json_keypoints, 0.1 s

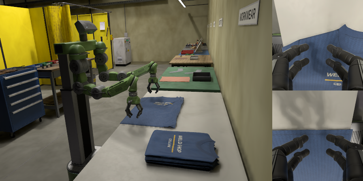R 526 -280 870, 1 0 -100, -100 2 -1, 38, tips 18 -27 146, 18 27 147, -18 27 146, -18 -27 146. L 550 314 871, 0 0 -100, 100 -2 0, 38, tips 18 27 146, 18 -27 146, -18 -27 147, -18 28 146. Base. Camera 932 -1580 1448, -27 92 -28, 96 27 -5
{"right": {"points": [525.5, -280.2, 989.9, 555.1, -280.7, 870.1, 497.3, -279.8, 869.7], "thumb": [18.4, -27.1, 146.5], "index": [18.4, 26.7, 146.8], "middle": [-18.4, 27.4, 146.2], "ring": [-18.4, -27.3, 146.3]}, "left": {"points": [549.9, 313.6, 990.7, 579.3, 313.1, 870.8, 521.2, 314.3, 870.6], "thumb": [18.2, 27.3, 146.2], "index": [18.4, -26.9, 146.5], "middle": [-18.4, -27.1, 146.5], "ring": [-18.4, 27.6, 146.2]}, "base": [0.0, 0.0, 0.000]}

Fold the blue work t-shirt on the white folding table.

{"right": {"points": [525.6, -280.1, 989.4, 555.3, -280.6, 869.6, 497.3, -279.7, 869.3], "thumb": [18.4, -27.4, 146.4], "index": [18.4, 26.8, 146.8], "middle": [-18.4, 27.2, 146.2]}, "left": {"points": [551.1, 313.8, 990.1, 580.5, 313.3, 870.3, 522.5, 314.5, 870.0], "thumb": [18.1, 27.1, 146.2], "index": [18.4, -26.8, 146.5], "middle": [-18.4, -26.7, 146.6], "ring": [-18.4, 28.0, 146.1]}, "base": [-0.1, 0.0, 0.000]}
